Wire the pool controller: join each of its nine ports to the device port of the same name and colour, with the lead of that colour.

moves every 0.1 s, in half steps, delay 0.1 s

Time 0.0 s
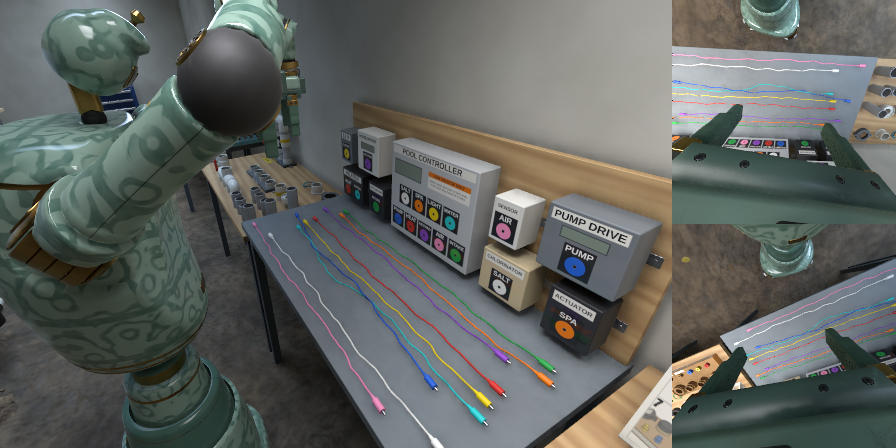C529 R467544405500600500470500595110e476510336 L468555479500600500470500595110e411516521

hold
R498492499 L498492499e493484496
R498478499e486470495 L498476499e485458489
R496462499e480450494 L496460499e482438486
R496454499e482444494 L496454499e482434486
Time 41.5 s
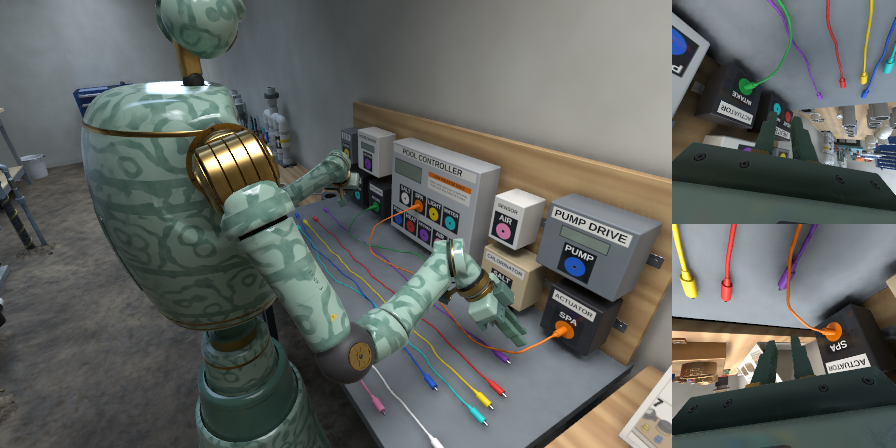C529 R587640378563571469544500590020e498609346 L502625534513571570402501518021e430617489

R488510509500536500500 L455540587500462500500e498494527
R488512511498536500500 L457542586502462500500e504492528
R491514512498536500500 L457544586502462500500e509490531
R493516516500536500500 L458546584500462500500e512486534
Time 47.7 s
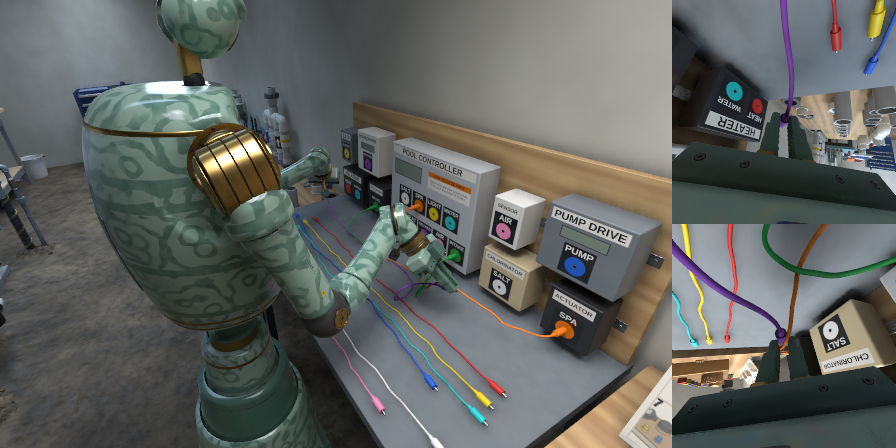C529 R564638420565571473542496591013e488617376 L486629565513571569402500518013e413614509

R456478593502460500500e498498511 L507442478500536500500e472490521
R457480595502460501500e504496516 L507444478500536500500e476488522
R457480595504462501500e506496517 L508444480498536500500e481486525
R453480597506460501500e508496519 L510446481498536500500
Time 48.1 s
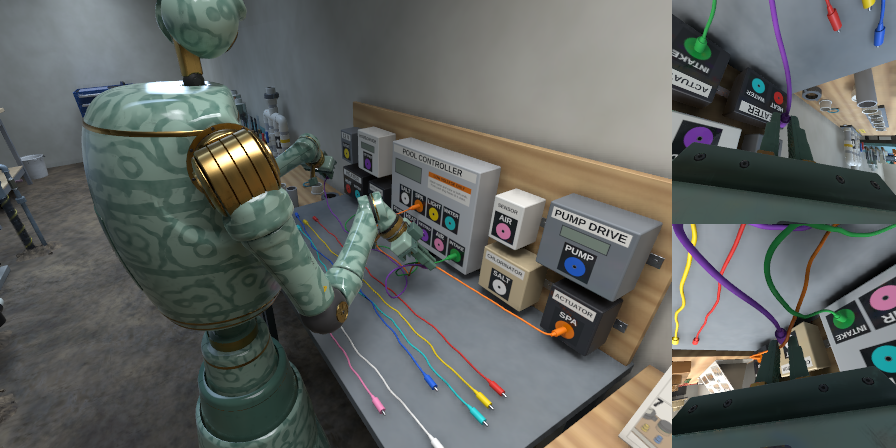C529 R556634438570571493515496599013e488617378 L488617560531570564410500544012e407612514

R452480600506458501500e513492520 L513450487498536499500
R455486605507458503500e520488522 L520456491500538498500
R459494614509456504500e528484524 L529464499500536498500
R493496506500500498500 L487508507498494499500 B500500500
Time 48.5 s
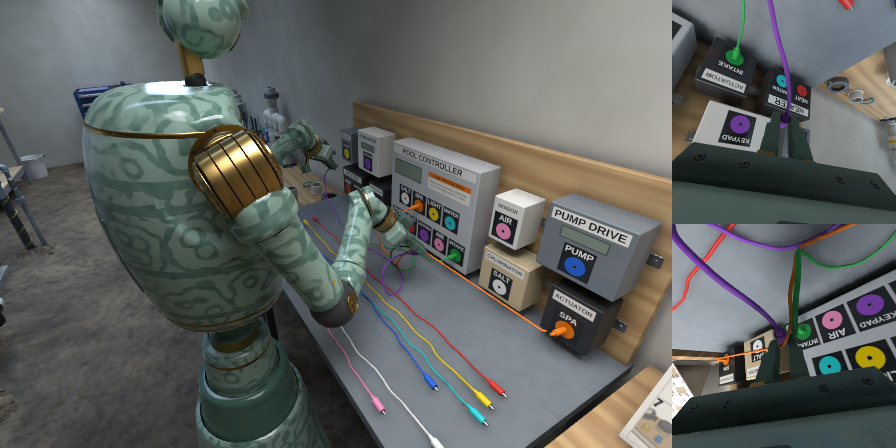C529 R553633452572569508491497600014e492615381 L494606555547570553426499567013e405608520

hold
R472486503
R478490522507494504500
hold
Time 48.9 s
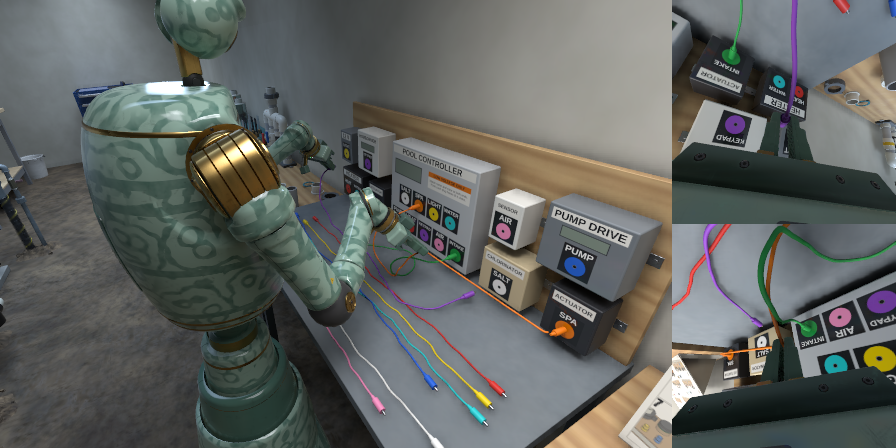C529 R554633448574568502497501600004e492615381 L491608557544570555422500562013e405608520

hold
R475492524
hold
hold
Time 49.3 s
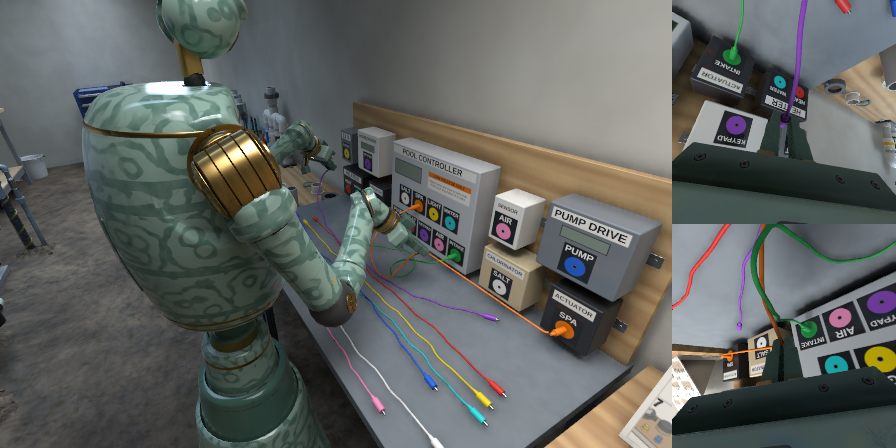C529 R554633448573568503496500600004e492615381 L491608556544571555422500562012e405608519

hold
hold
L520496514500514500500
L546492520500530500500
L557490525498538500500
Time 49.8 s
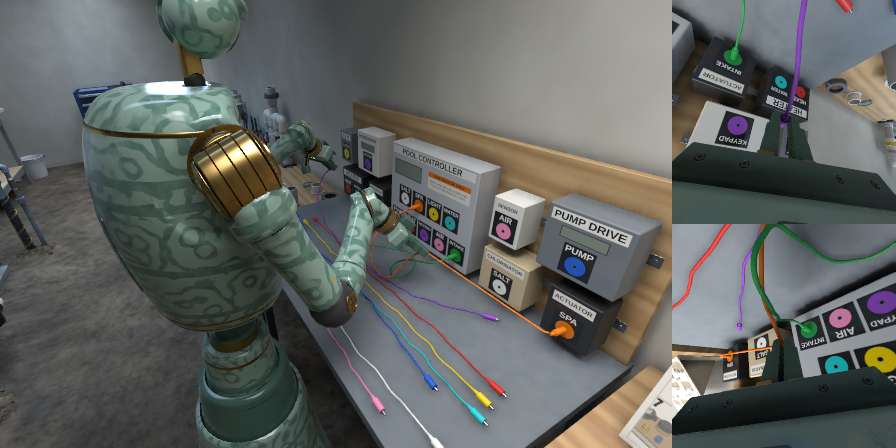C529 R554633448573568503496500600004e492615381 L493608557546571554424500565012e406607521

L557490524498540499500
L555488524498538499500
L550488521500536498500
L532492515500524498500
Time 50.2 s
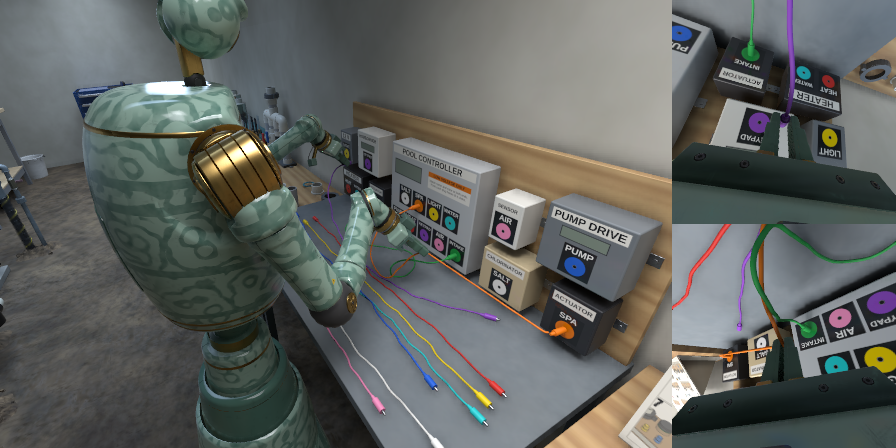C529 R554633448573568503496500600004e492615381 L506606561558571540444499583013e410601529

hold
hold
hold
hold
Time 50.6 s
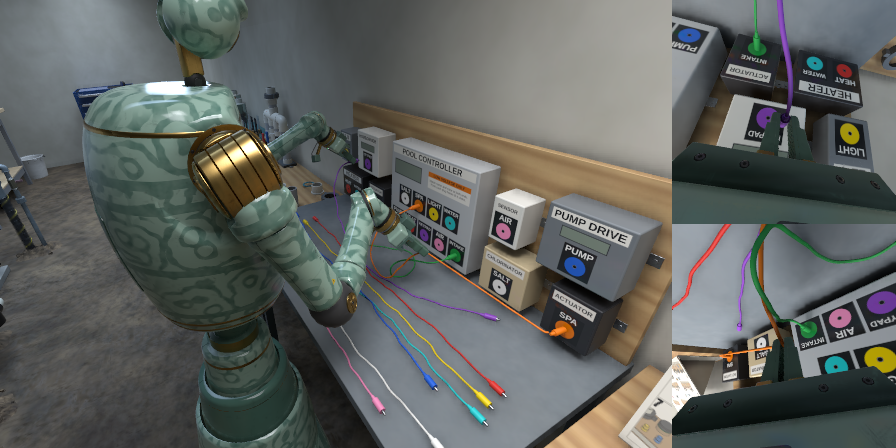C529 R554633448573568503496500600004e492615381 L511605563562571533453499588013e413599531

hold
L491500506
hold
L491502506
hold
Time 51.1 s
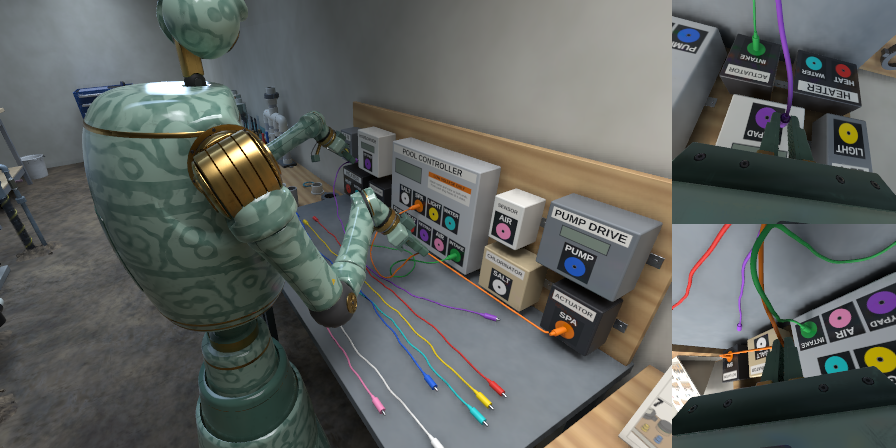C529 R554633448573568503496500600004e492615381 L510605563562571533453499588013e412598531

hold
hold
L507506494
L520514487
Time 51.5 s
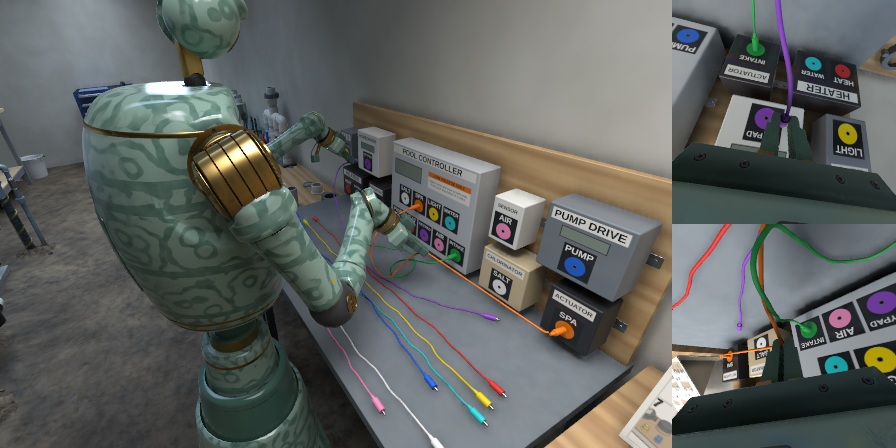C529 R554633448573568503496500600004e492615381 L510605563562571534453499588013e412598531

L525518486
L524516488
L518510498
L516504507
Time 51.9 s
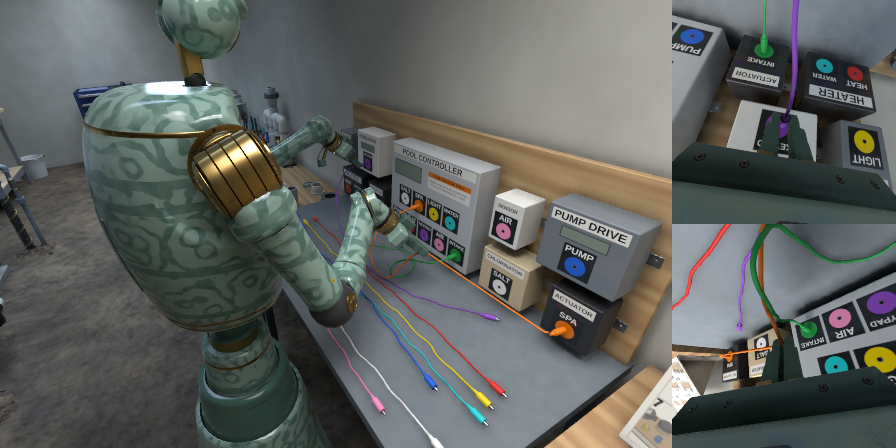C529 R554633449573568503496500600004e492615381 L516609560562571533453500588013e416600529

L513500513
L511500514
L511500514
L516500515500500498510
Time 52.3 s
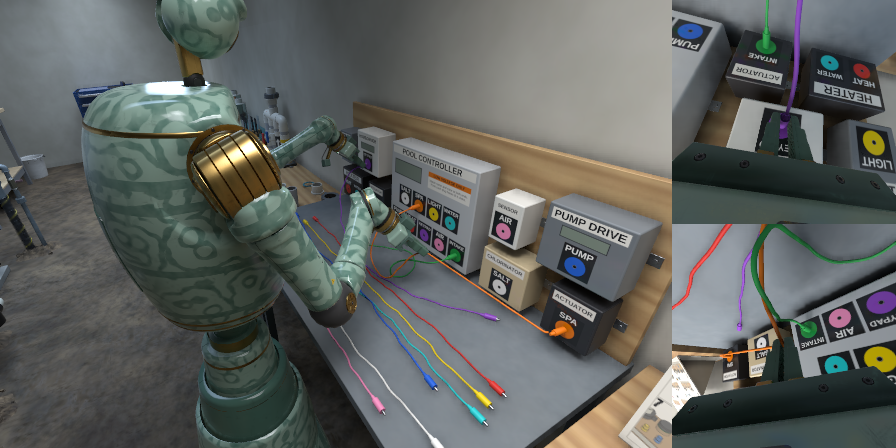C529 R554633448573568503496500600004e492615381 L519609561562572533453500588013e420599529

L514500515501500496507
L504504509500500498500
L481502496
L464504488
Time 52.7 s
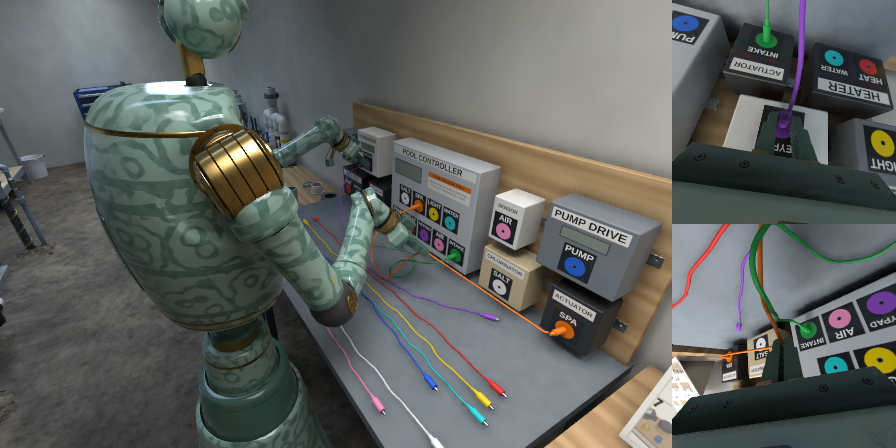C529 R554633449573568503496500600003e492615381 L522609562562571533453500588020e423599529

L462510486
L464512488
L476508495
L488502501
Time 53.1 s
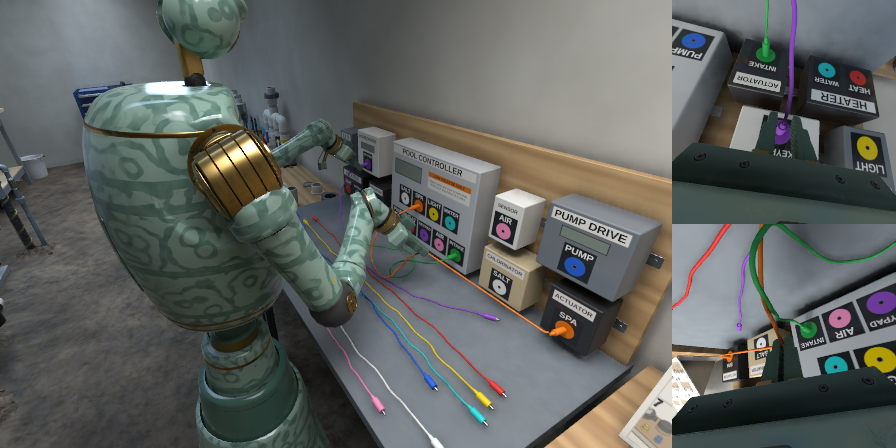C529 R554633449573568503496500600003e492615381 L515611559562571533453500588020e416601528

hold
L495500503500500500490
L495500503
hold
